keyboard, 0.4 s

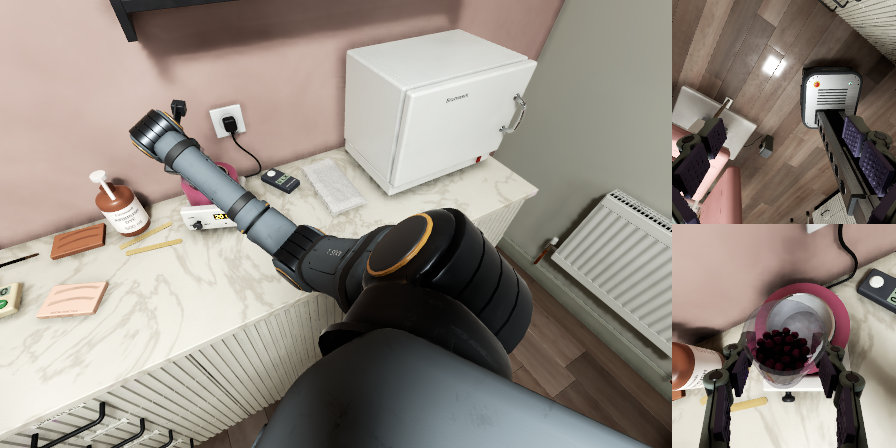R -347 449 600, -22 73 65, 97 22 8, 55. L -464 318 -218, 0 100 0, 46 0 89, 106. Camera 1490, 0 75 67, 100 0 0

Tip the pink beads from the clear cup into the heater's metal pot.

R> a28 f18 s2 k8 e2 j7 x4
